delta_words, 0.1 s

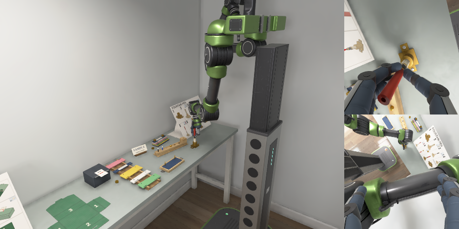R 400 94 1716, -12 99 0, -39 -5 92, 126, tips 0 -75 146, 12 74 147, -12 74 147. L 155 802 1704, -10 97 23, 39 25 -89, 2, tips 0 11 145, 12 -9 147, -12 -9 146. Base. Camera 1723, -1 35 94, 100 3 0

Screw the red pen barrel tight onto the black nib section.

R right 0 L left 1 down 1 tipnear 1 cw 36 close 2t500493496i500507497m500505498 B500500500
